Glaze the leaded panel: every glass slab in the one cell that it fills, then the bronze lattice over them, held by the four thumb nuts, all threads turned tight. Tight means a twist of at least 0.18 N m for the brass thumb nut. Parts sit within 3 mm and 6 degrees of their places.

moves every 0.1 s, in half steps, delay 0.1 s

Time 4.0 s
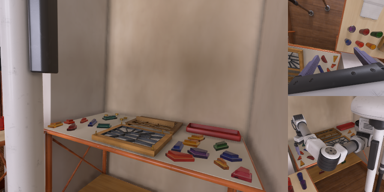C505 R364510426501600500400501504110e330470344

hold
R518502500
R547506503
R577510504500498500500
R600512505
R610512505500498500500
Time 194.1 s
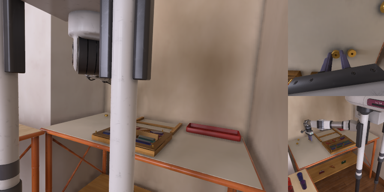C505 R467571528500600500521500598024e437491445

R493418461500494500500
R485440431498490500500
R479470405498488500500
R476490392498486500500
R477498386498484500500
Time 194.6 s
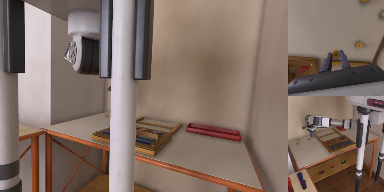C505 R464556511500600501513499599024e420476437

R475502385498484500500
R475502385498486500500e431472437
R477502386498486500500
R477502386499484498500
R475502385499484498500
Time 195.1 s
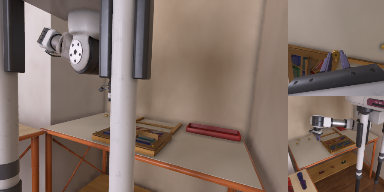C505 R458556482500600501500499600024e401466421

R475502385498484500500
R475502387498484500500
R477502386498484500500e455492422
R477500386498486500500e450510414
R476502390500488500500e458504414
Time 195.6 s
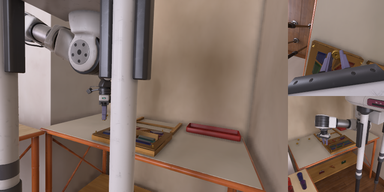C505 R452556451501600500485500599024e389459401

R479500407e467500422
R484500427498496500500e470522435
R493500459e479526460
R497502487
hold
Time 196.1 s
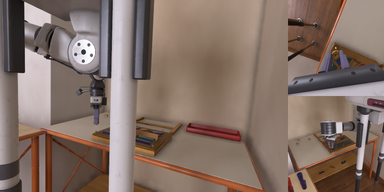C505 R448556433501600500480500598023e380463382

hold
R500514502
R500528502
R500532502
R500528500
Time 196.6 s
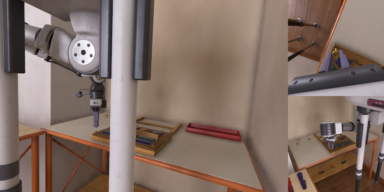C505 R448560433501600500480501598023e380465383

R498522500
R500520500
R500518500
R498518500
hold
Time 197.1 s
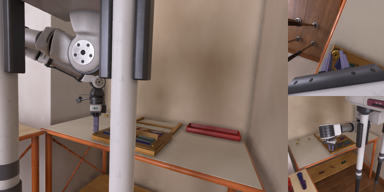C505 R448566433501600500480500598024e380469385

R498504500
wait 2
R498504500500548500500
R498504500500594500500
R499504498500616500500
R500504498500618500500
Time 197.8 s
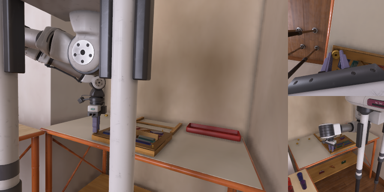C505 R448566433501600500513500599023e380468386

R500502500500618500500
R500502500500618500500
R498502500500618500500
R498502500500618500500
R498502500500618500500
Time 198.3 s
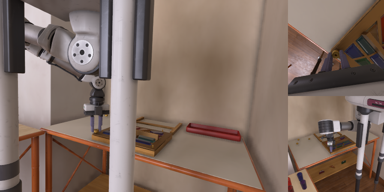C505 R448566433501600499593499537023e382463388

R498502500500618500500e493516494
R498502500500618500500e490524491
R498502500500618500500
R498502500500618500500
R498502500500618500500
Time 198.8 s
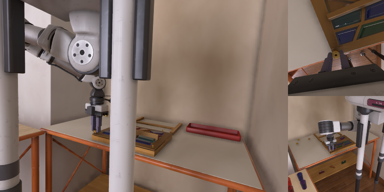C505 R448566433500600499578499437023e382463388

R498502501500618500500e503492503
R498502501500618500500e490520491
R498502501500618500500
R498502501500618500500
R498502501500618500500e507488506
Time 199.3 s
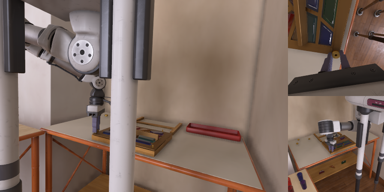C505 R448567433500600500483500401023e382463388

R498502501500618500500
R500502502500618500500e495512497
R500502502500618500500e491522494
R500502502500616500500
R500502502500618500500
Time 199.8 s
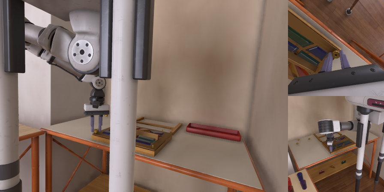C505 R448567433500600500406500467023e382463388

R500502502500618500500
R500502502500610500500e503490503
R500502502500570500500
R500502502500528500500
hold
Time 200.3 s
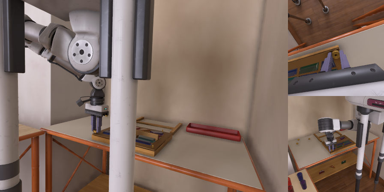C505 R448567433500600500417500555023e383460389

hold
R500502502500500500511
hold
hold
hold
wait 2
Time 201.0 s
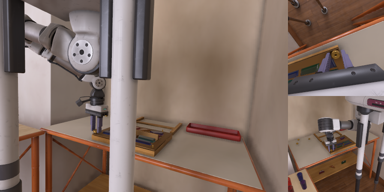C505 R448567433500600500418500557034e383460389

R500498500500492500500
R500498500500454500500
R500500500500410500500
R500500498500388500500
R500498498500384500500
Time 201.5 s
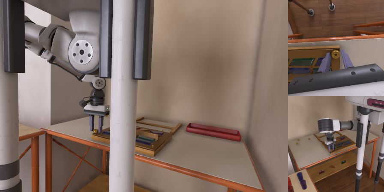C505 R448567433500600500402500518034e383462389

R500498500500384500500
R498500500500384500500e490522489
R498500500500384500500
R500500500500384500500
R502500500500384500500
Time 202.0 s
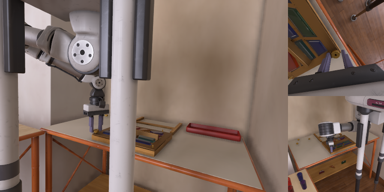C505 R448566433500600499436500423034e381466387

R500500500500384500500
R500500500500384500500e490526489
R500502500500384500500
R500502500500384500500
R500500500502384500500
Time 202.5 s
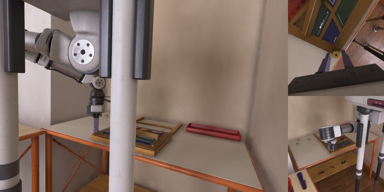C505 R448567433501600499536499407034e379472385

R500500500500384500500
R500500500500384500500
R500500500500384500500e494528490
R500500500500384500500
R500500500500384500500
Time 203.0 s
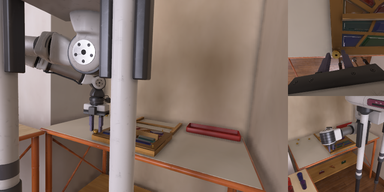C505 R448567433501600500599499485034e378478383

R500500500500384502500
R500500500500384502500
R500500500500384500500e498534491
R498500500500384500500
R500500500500384500500
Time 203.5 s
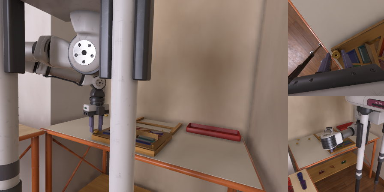C505 R448567433501600500562500579034e377485381

R500500500500384500500
R500502500500390500466e502538492
R500500500500430500500
R500500500500474500500
hold
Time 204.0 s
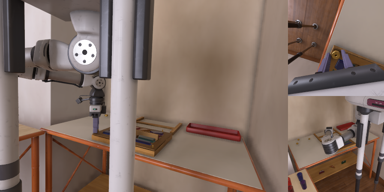C505 R448566433501600500483501598034e376493378

hold
hold
R500500500500508500500
R500500500500546500500
R500500500500590500500
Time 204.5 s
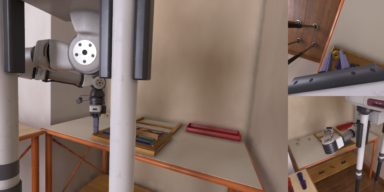C505 R448567433501600499488501599023e376493378

R500500500500612500500
R500500500500616500500
R500500500500616500500
R500500500500616500500
R500500500500616500500
